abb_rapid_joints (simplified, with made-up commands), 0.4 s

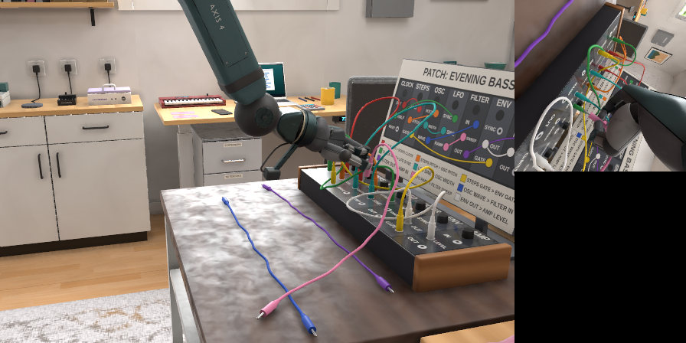R joints 20 57 98 -44 -79, 706 -271 942, 46 -80 -39, 85 52 -6, 0, tips 18 36 106, 19 55 108, 7 45 63. Torso joints 705. Camera -10 -821 1188, 61 75 -28, 77 -63 -1
MoveAbsJ [20.3,56.6,98.2,-44.3,-78.7], v10, fine, tool0;
g_MoveTo 0.0;
Set_thumb [18.4,36.4,105.9];
Set_index [18.7,55.3,107.7];
Set_middle [6.7,44.8,62.6];
Set_torso [705.0];

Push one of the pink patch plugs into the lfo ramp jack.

MoveAbsJ [20.3,61.1,95.8,-46.8,-79.8], v80, fine, tool0;
Set_thumb [18.9,40.4,103.9];
Set_index [19.9,50.3,105.3];
Set_middle [6.7,44.6,62.7];
